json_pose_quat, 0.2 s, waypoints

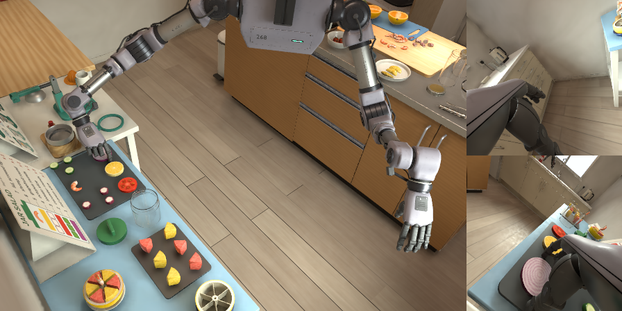R 316 -633 23, 0 0 -100, 60 80 0, 56, tips 15 -2 124, 25 94 126, 5 44 74, -11 40 66, -27 38 60. L 592 425 175, 0 0 -100, -100 0 0, 96, tips 15 12 123, 26 -105 124, 5 -106 125, -16 -106 122, -40 -102 103. Base. Camera 1335 -2 1144, -70 -8 -71, -15 99 4
{"right": {"position": [0.316, -0.633, 0.023], "rotation": [0.000, 0.316, 0.949, 0.001], "gripper": 0.056, "thumb": [0.015, -0.002, 0.124], "index": [0.025, 0.094, 0.126], "middle": [0.005, 0.044, 0.074], "ring": [-0.011, 0.040, 0.066], "little": [-0.027, 0.038, 0.060]}, "left": {"position": [0.592, 0.425, 0.175], "rotation": [0.000, -0.707, 0.707, 0.000], "gripper": 0.096, "thumb": [0.015, 0.012, 0.123], "index": [0.026, -0.105, 0.124], "middle": [0.005, -0.106, 0.125], "ring": [-0.016, -0.106, 0.122], "little": [-0.040, -0.102, 0.103]}, "base": [0.000, 0.000, 0.000]}

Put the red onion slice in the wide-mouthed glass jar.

{"right": {"rotation": [-0.001, 0.318, 0.948, -0.001], "gripper": 0.057, "thumb": [0.015, -0.003, 0.125], "index": [0.025, 0.095, 0.126], "little": [-0.027, 0.037, 0.059]}, "base": [0.000, 0.000, -0.001]}
